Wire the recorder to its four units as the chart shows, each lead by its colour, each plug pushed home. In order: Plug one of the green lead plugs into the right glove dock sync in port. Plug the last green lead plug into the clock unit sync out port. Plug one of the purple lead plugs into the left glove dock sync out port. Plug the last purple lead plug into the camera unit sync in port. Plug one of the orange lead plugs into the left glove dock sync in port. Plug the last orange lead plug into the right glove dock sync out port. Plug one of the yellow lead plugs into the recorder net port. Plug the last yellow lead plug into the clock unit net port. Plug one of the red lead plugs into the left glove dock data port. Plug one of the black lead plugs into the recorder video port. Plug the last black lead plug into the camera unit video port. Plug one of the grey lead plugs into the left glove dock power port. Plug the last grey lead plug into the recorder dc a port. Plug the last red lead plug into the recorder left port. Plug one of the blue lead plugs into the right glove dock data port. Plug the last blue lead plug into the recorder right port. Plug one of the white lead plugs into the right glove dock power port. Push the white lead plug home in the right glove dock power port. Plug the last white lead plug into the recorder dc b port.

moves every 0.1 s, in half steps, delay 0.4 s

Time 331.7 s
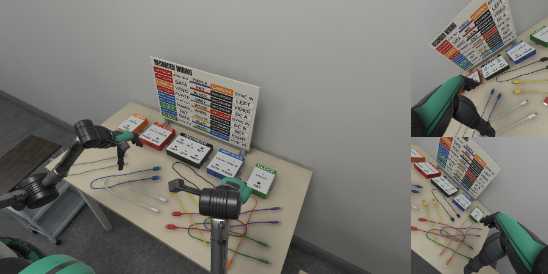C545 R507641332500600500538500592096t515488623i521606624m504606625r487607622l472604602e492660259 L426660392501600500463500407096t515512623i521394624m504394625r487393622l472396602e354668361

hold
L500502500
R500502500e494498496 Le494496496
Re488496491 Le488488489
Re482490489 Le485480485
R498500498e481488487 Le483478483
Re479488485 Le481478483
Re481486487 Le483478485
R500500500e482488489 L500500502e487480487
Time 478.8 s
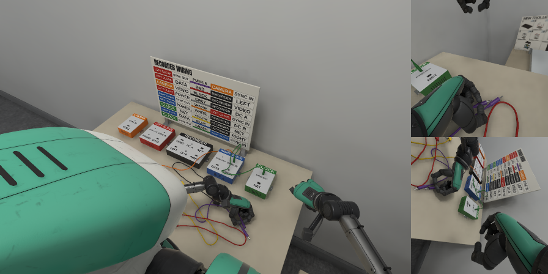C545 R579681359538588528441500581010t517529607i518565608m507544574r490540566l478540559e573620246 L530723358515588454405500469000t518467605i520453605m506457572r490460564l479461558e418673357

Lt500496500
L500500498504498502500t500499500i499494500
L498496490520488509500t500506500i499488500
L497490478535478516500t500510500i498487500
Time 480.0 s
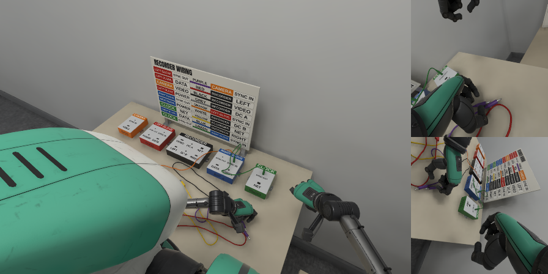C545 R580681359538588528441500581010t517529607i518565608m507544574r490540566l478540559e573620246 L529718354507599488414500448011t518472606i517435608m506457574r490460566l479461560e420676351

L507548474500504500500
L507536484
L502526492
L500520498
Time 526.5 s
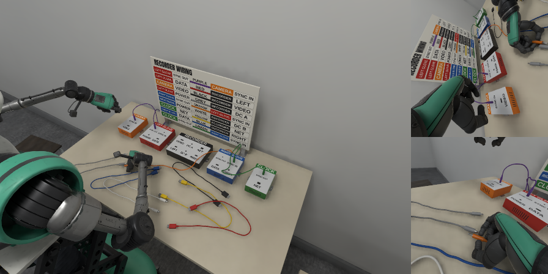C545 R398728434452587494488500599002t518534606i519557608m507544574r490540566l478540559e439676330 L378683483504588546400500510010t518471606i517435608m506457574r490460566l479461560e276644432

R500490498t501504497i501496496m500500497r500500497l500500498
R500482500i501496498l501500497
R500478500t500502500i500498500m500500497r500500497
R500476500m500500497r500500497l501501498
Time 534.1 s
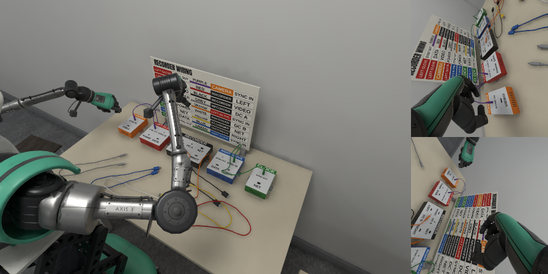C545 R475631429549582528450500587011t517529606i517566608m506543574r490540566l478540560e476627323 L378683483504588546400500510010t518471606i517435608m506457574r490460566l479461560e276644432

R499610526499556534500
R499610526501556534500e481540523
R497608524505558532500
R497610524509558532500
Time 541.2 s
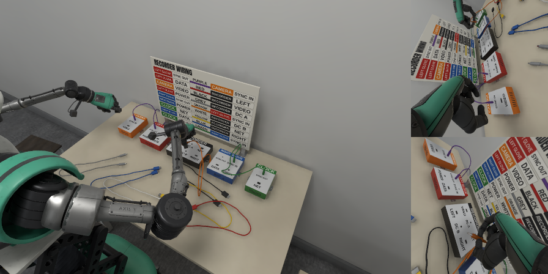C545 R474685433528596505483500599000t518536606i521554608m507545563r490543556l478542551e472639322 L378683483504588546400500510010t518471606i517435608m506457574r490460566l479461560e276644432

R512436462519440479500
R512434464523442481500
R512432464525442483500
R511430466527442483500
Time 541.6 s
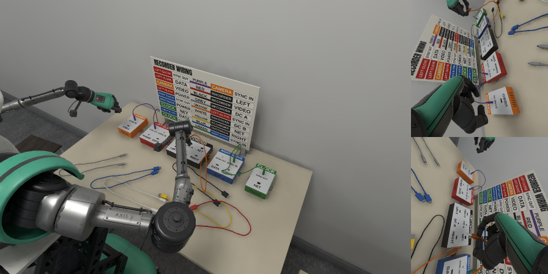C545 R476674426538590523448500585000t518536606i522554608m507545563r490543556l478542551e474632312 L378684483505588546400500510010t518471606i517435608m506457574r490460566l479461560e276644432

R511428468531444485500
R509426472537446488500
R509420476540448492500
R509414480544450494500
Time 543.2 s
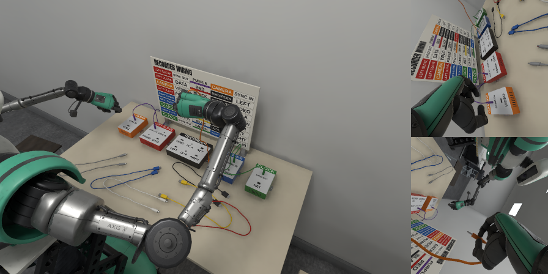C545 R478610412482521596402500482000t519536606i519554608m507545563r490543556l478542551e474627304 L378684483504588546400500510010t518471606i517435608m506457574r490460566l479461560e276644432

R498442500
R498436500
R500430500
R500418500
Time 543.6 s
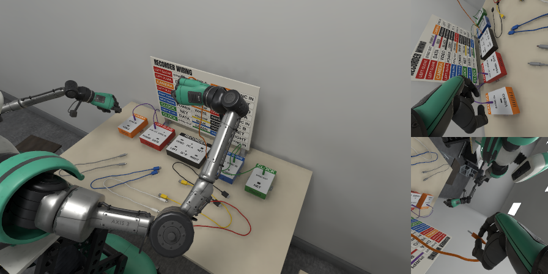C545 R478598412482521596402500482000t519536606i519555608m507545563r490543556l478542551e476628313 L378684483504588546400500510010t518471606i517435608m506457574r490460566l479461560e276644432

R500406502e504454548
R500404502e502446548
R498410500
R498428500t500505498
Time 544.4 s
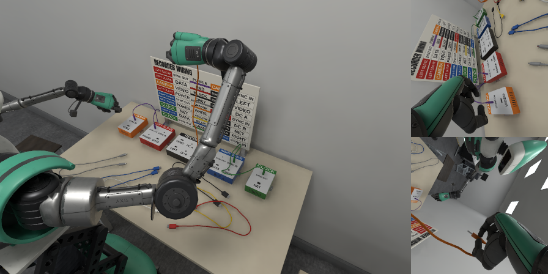C545 R478566412482521596402500481000t519536606i519555608m507545563r490543556l478542551e477612330 L378684483504588546400500510010t518471606i517435608m506457574r490460566l479461560e276644432

hold
hold
hold
hold
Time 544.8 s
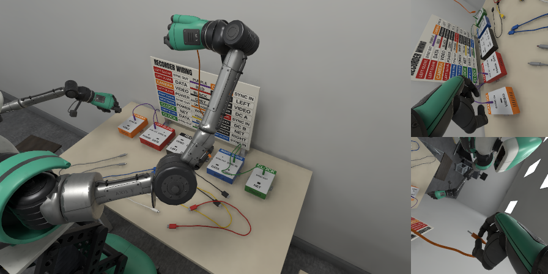C545 R478560412482521596402499482000t519536606i519555608m507545563r490543556l478542551e476610332 L378684483504588546400500510010t518471606i517435608m506457574r490460566l479461560e276644432

hold
hold
hold
R500500498500500498500
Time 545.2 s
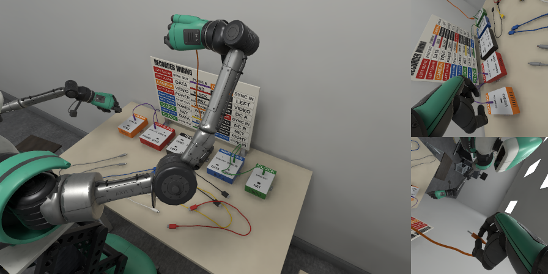C545 R478560412482521596402499482000t519536606i519555608m507545563r490543556l478542551e476610332 L378683483504588546400500510010t518471606i517435608m506457574r490460566l479461560e276644432

hold
hold
hold
hold
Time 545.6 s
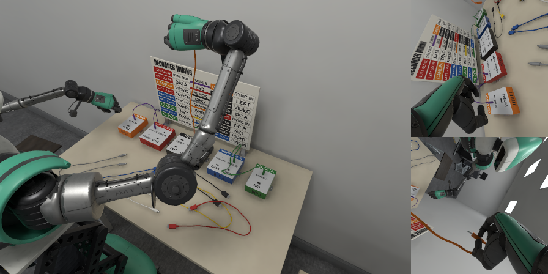C545 R478560412482521596402499482000t519536606i519555608m507545563r490543556l478542551e476610332 L378683483504588546400500510010t518471606i517435608m506457574r490460566l479461560e276644432

hold
hold
hold
hold
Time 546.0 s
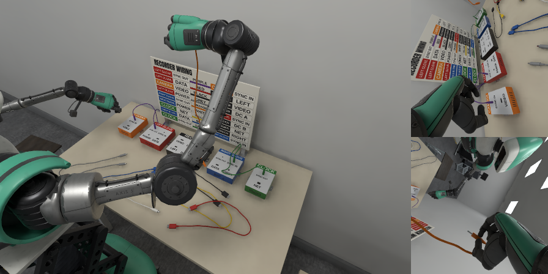C545 R478560412482521596402500482000t519536606i519555608m507545563r490543556l478542551e476610332 L378683483504588546400500510010t518471606i517435608m506457574r490460566l479461560e276644432

hold
hold
hold
hold
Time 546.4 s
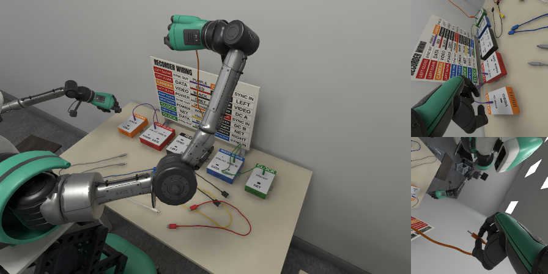C545 R478560412482521596402500482000t519536606i519555608m507545563r490543556l478542551e476610332 L378683483504588546400500510010t518471606i517435608m506457574r490460566l479461560e276644432

hold
hold
hold
hold
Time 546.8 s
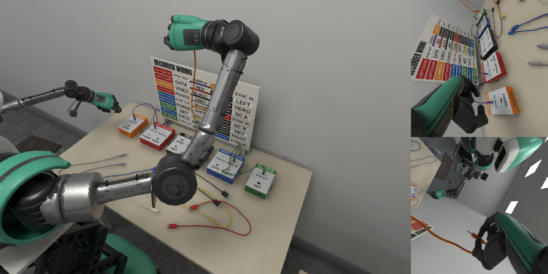C545 R478560412482521596402500482000t519536606i519555608m507545563r490543556l478542551e476610332 L378683483504588546400500510010t518471606i517435608m506457574r490460566l479461560e276644432

hold
hold
Rt499504499
hold
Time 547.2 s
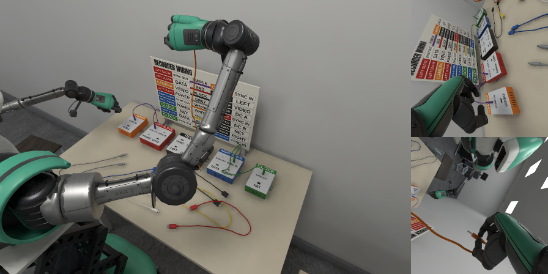C545 R478560412482521596402500482000t519536606i519555608m507545563r490543556l478542551e476610332 L378683483504588546400500510010t518471606i517435608m506457574r490460566l479461560e276644432

hold
hold
hold
hold
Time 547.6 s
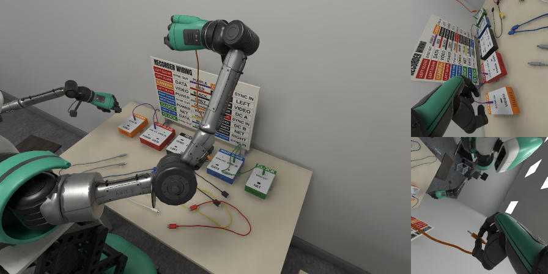C545 R478560412482521596402500482000t519535606i519555608m507545563r490543556l478542551e476610332 L378683483504588546400500510010t518471606i517435608m506457574r490460566l479461560e276644432

hold
hold
hold
hold
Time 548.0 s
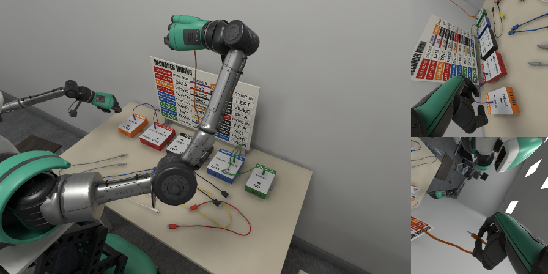C545 R478560412482521596402500482000t518535607i519555608m507545563r490543556l478542551e476610332 L378683483504588546400500510010t518471606i517435608m506457574r490460566l479461560e276644432

hold
hold
hold
hold
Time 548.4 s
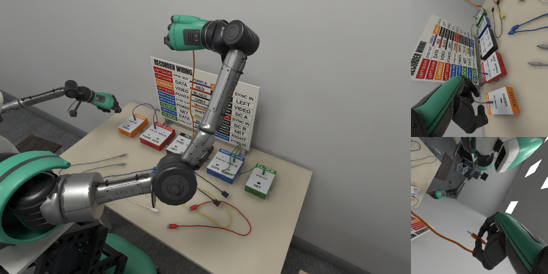C545 R478560412482521596402500482000t518535607i519555608m507545563r490543556l478542551e476610332 L378683483504588546400500510010t518471606i517435608m506457574r490460566l479461560e276644432

hold
hold
hold
hold
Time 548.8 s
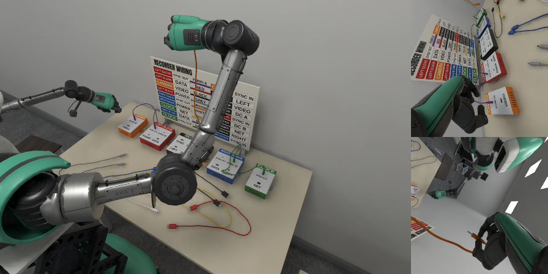C545 R478560412482521596402500482000t518535607i519555608m507545563r490543556l478542551e476610332 L378683483504588546400500510010t518471606i517435608m506457574r490460566l479461560e276644432

hold
hold
hold
hold
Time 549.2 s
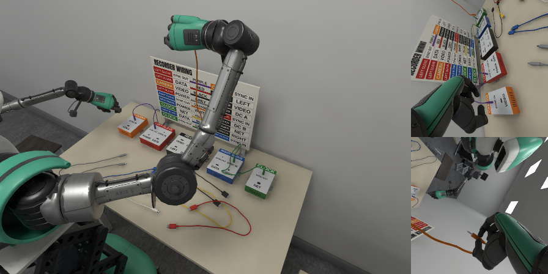C545 R478560412482521596402500482000t518535607i519555608m507545563r490543556l478542551e476610332 L378683483504588546400500510010t518471606i517435608m506457574r490460566l479461560e276644432

hold
hold
hold
hold
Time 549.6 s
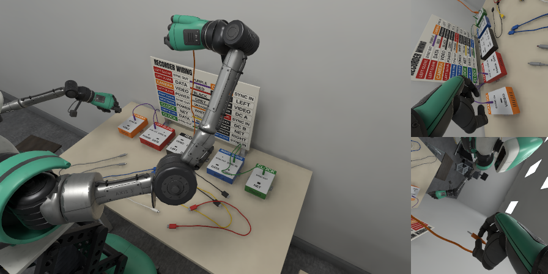C545 R478560412482521596402500482000t518535607i519555608m507545563r490543556l478542551e476610332 L378683483504588546400500510010t518471606i517435608m506457574r490460566l479461560e276644432

hold
hold
hold
hold
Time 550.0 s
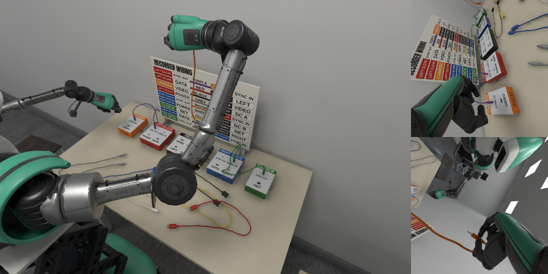C545 R478560412482521596402500482000t518535607i519555608m507545563r490543556l478542551e476610332 L378683483504588546400500510010t518471606i517435608m506457574r490460566l479461560e276644432

hold
hold
hold
hold
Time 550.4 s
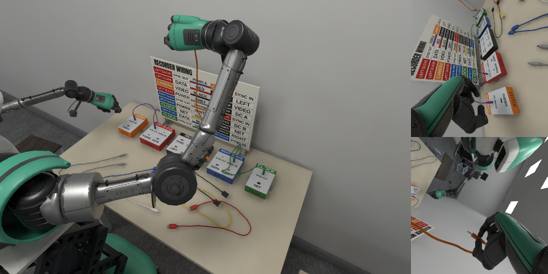C545 R478560412482521596402500482000t518535607i519555608m507545563r490543556l478542551e476610332 L378683483504588546400500510010t518471606i517435608m506457574r490460566l479461560e276644432

hold
hold
hold
hold
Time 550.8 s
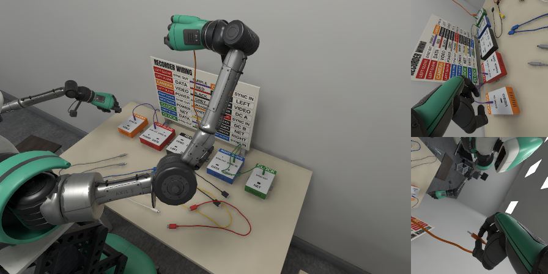C545 R478560412482521596402500482000t518535607i519555608m507545563r490543556l478542551e476610332 L378683483504588546400500510010t518471606i517435608m506457574r490460566l479461560e276644432

hold
hold
hold
hold
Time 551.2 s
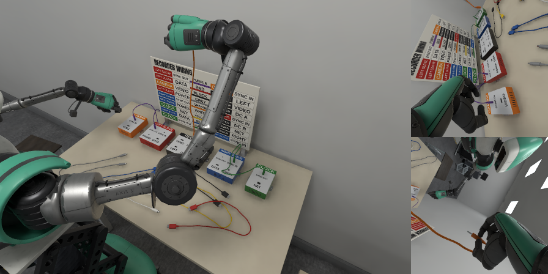C545 R478560412482521596402500482000t518535607i519555608m507545563r490543556l478542551e476610332 L378683483504588546400500510010t518471606i517435608m506457574r490460566l479461560e276644432

hold
hold
hold
hold
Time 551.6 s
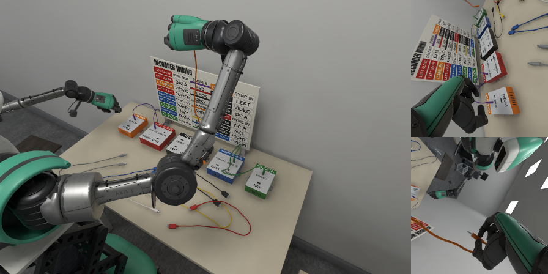C545 R478560412482521596402500482000t518535607i519555608m507545563r490543556l478542551e476610332 L378683483504588546400500510010t518471606i517435608m506457574r490460566l479461560e276644432

hold
hold
hold
hold
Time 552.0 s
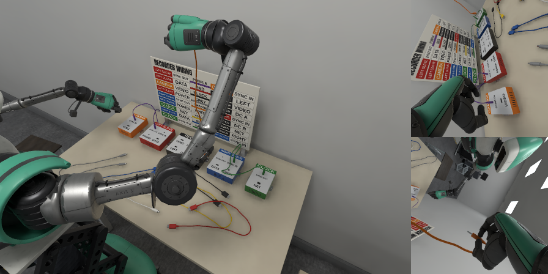C545 R478560412482521596402500482000t518535607i519555608m507545563r490543556l478542551e476610332 L378683483504588546400500510010t518471606i517435608m506457574r490460566l479461560e276644432

hold
hold
hold
hold
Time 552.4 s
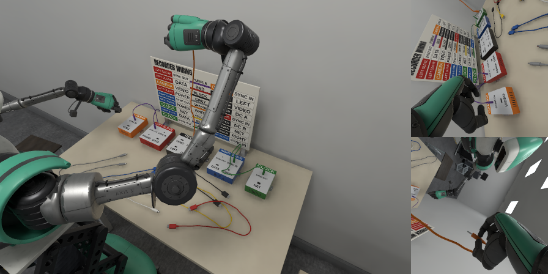C545 R478560412482521596402500482000t518535607i519555608m507545563r490543556l478542551e476610332 L378683483504588546400500510010t518471606i517435608m506457574r490460566l479461560e276644432

hold
hold
hold
hold
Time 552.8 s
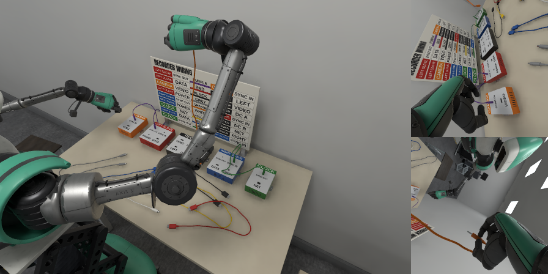C545 R478560412482521596402500482000t518535607i519555608m507545563r490543556l478542551e476610332 L378683483504588546400500510010t518471606i517435608m506457574r490460566l479461560e276644432

hold
hold
hold
hold
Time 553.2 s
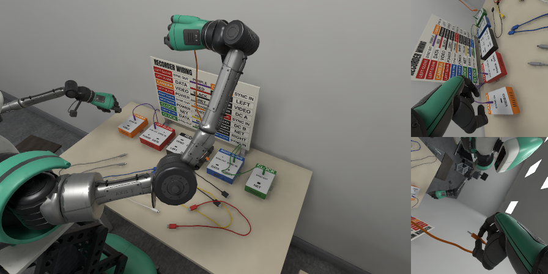C545 R478560412482521596402500482000t518535607i519555608m507545563r490543556l478542551e476610332 L378683483504588546400500510010t518471606i517435608m506457574r490460566l479461560e276644432

hold
hold
hold
hold
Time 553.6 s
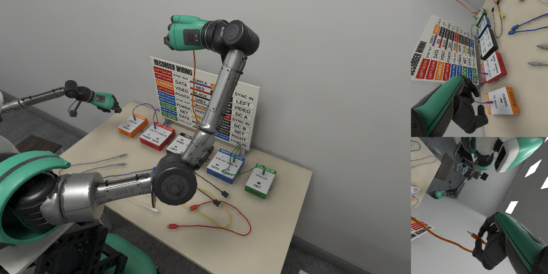C545 R478560412482521596402500482000t518535607i519555608m507545563r490543556l478542551e476610332 L378683483504588546400500510010t518471606i517435608m506457574r490460566l479461560e276644432

Rt500505497
hold
hold
hold
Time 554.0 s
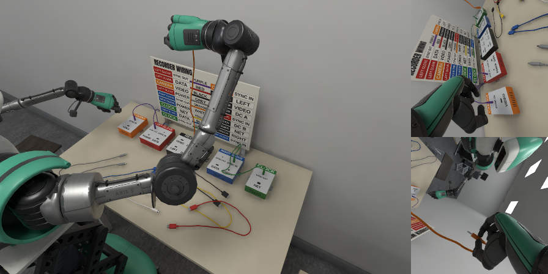C545 R478560412482521596402500482000t518535607i519555608m507545563r490543556l478542551e476610332 L378683483504588546400500510010t518471606i517435608m506457574r490460566l479461560e276644432

hold
hold
hold
hold
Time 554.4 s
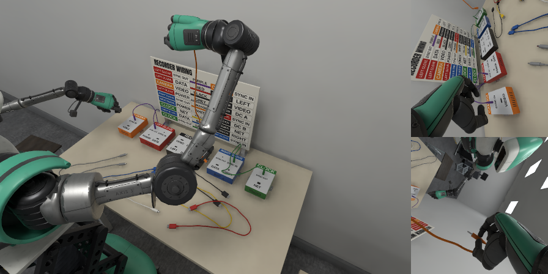C545 R478560412482521596402500482000t518536606i519555608m507545563r490543556l478542551e476610332 L378683483504588546400500510010t518471606i517435608m506457574r490460566l479461560e276644432

hold
hold
hold
R474506495492500500500
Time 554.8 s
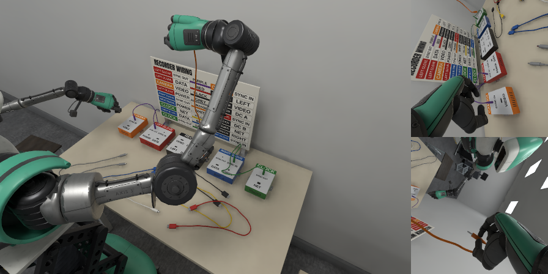C545 R478560412482521596402500482000t518536606i519555608m507545563r490543556l478542551e476610332 L378683483504588546400500510010t518471606i517435608m506457574r490460566l479461560e276644432

R450512490484500497500
R436516487480500495500
R440516487478500495500t499505498
R462518492478500495500t500506497i501494496
